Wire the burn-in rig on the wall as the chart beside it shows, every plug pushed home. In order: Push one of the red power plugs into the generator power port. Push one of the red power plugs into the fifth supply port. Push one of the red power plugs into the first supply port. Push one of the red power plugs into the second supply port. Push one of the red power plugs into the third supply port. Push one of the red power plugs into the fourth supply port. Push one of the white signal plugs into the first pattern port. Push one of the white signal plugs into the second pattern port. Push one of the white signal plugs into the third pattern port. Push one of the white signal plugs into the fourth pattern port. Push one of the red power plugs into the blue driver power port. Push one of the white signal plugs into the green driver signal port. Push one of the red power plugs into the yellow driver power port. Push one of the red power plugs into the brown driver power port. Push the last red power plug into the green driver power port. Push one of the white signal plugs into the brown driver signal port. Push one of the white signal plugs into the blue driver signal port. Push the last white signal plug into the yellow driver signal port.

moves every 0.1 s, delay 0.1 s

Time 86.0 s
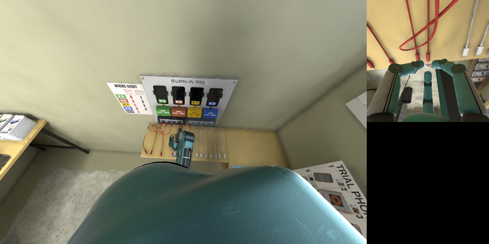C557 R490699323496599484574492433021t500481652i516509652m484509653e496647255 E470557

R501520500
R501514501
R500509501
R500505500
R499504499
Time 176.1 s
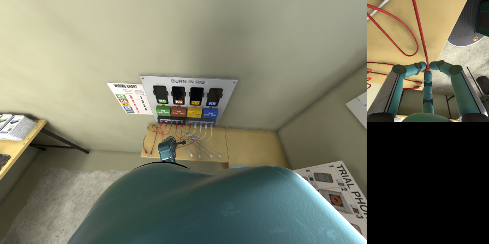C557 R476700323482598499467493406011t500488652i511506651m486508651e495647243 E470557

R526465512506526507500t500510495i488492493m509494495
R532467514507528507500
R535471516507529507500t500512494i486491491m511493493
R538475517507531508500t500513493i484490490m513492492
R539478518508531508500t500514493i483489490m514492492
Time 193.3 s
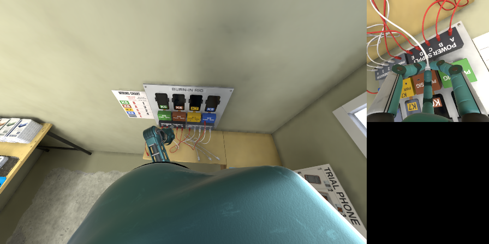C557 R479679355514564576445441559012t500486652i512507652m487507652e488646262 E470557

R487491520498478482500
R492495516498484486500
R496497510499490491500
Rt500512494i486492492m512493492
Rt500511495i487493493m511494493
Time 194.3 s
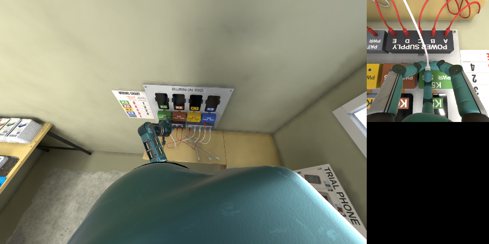C557 R474676364506564577416462539012t500486652i512507652m487508652e484644268 E470557

R501501504
R500500502
R499500501
R499500502
R500499502
R500499502t500512494i486492492m512493493
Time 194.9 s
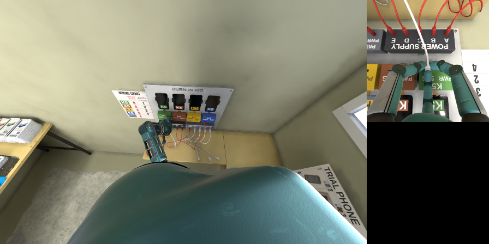C557 R475676366506564577416462539012t500486652i512507652m487507651e484643270 E470557

Rt500514493i484491491m513492492
Rt500515492i483490489m515491490
Rt500516492i482489489m516491490
Rt500514493i483490490m514491491
R500498501t500512494i486491492m512493493
R500497501t500511495i488492493m510494494
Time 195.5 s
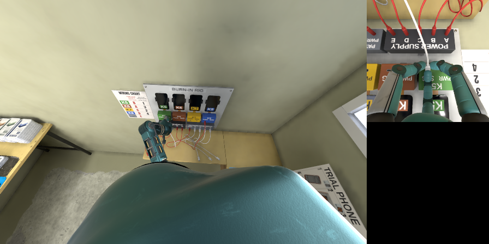C557 R475676366506564576416462539012t500486652i512507652m487507651e484643270 E470557

R500495500504500500500t500510495i489493494m509495495
R500494500508500499500t500509496i490494495m508495496
R500496500511500499500i490494495m503498498
R500498500513500499500t500508496i491494495m496502502
R500500500509500500500t500506497i493495496m498501501
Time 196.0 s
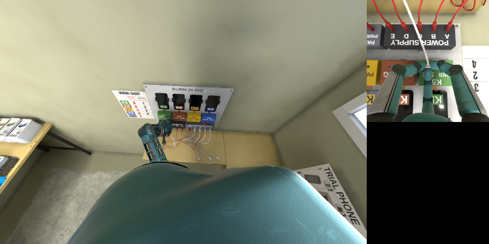C557 R475674366507556582416459535005t500487652i512507652m494503648e485644267 E470557

Rt500502499i497497498m496502502
Ri497497498
Ri496497498
Rt500505498i494496497m499500500
Rt500510495i488492493m506496496
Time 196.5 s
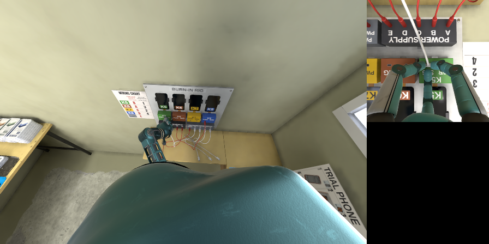C557 R475674366507550586416456532010t500486652i513507652m490506650e486645263 E470557

R500500502500502500500t500517491i479487486m515491490
R499500503t500523486i472483479m521488484
Rm516491488
R500500503m511494492
Rt500523487
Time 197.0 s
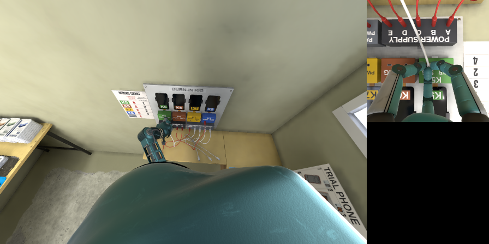C557 R474673366508550586416456533002t500487652i512507651m500500644e485645264 E470557

R500501503m510494493
R500501505
R501500507
R501500509
R501501511
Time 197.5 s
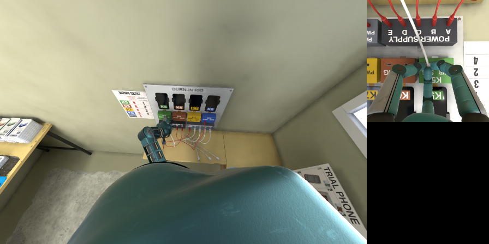C557 R475673367508550586416457533001t500487652i512507651m500500644e485645266 E470557

R501501512
R500500512
R501501510
hold
hold
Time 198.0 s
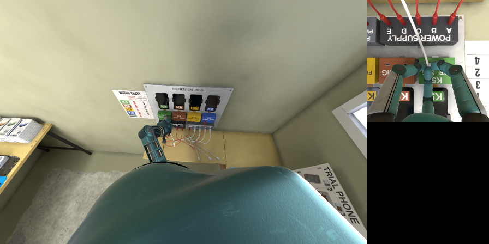C557 R475673369508550586416457533001t500487652i512507651m500500643e485644268 E470557

R501501510
R501500511501498500500
R501501511
hold
hold
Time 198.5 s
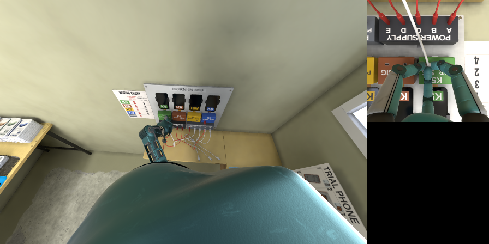C557 R475673370507550586416457532002t500487652i512507651m501500643e485645268 E470557

R501501506
R500500501
R500500499
R500500498
Rm510494492
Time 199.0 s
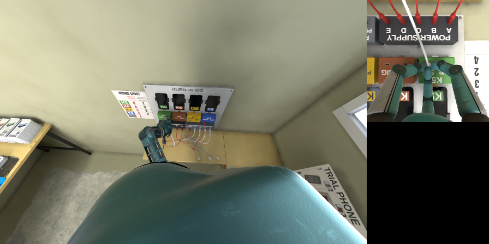C557 R475673367507550587416456532002t500487652i512507652m501500644e485645264 E470557

Rt500520488i475486483m508496494
Rt500516491i480489487m503498497
Rt500517491i479488486m504497497
Rt500516491i480489487m503498497
hold
R500500498
Rm503498498
Rt500517491i479488486m504498498
Rt500520489i476486484m506496496
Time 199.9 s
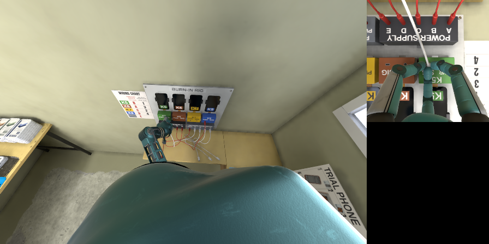C557 R475673367507549587416456532002t500487652i512507652m500500643e485645264 E470557

Rt500522488i474485481m509495494
Rt500523486i472484479m510494492
Rt500512494i485491491m505497496
Rt500499500i500500501m499500500
Ri501500500
Rt500498499i501501499m498501500
Rt500499499i501501499m497502501
Rt500498499i502501499
hold
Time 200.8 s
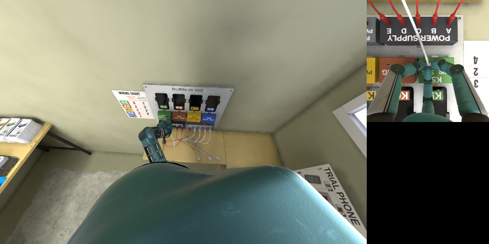C557 R475673367507550587416456532006t500484652i514508652m499501644e485645264 E470557

Rt500499500
Rm495503503
Ri500500501m491505506
R500499497t500499501m489506507
R500498492i500500501m491505505
R499494485m494503503
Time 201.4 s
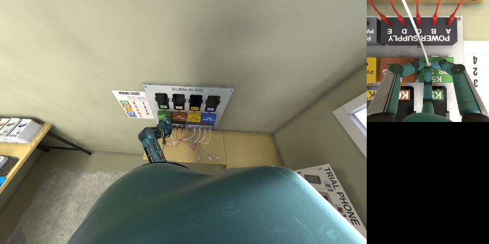C557 R475673366507550587416456532016t500482652i516509653m489506650e486645263 E470557

R499486478
R498485477501504503500m498501501
R497490482504510510500
R496496485506516517500
R495499483508521523500
